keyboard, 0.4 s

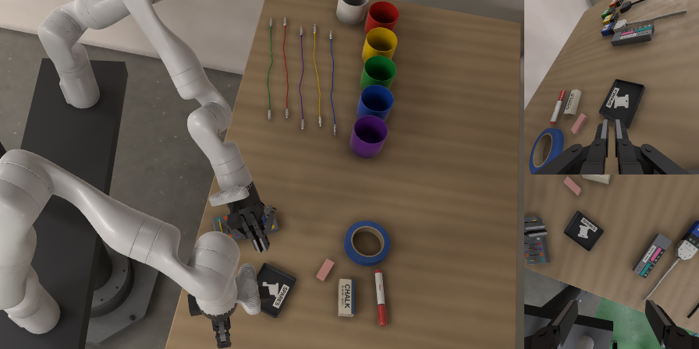R -37 1222 340, 2 100 3, 16 3 -99, 85. L 46 1344 547, 38 67 -64, -88 46 -4, 8. Camera 1450, 3 88 47, 100 -4 0

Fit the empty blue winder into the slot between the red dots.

L> d4 r4 w57 k4 q6 j15
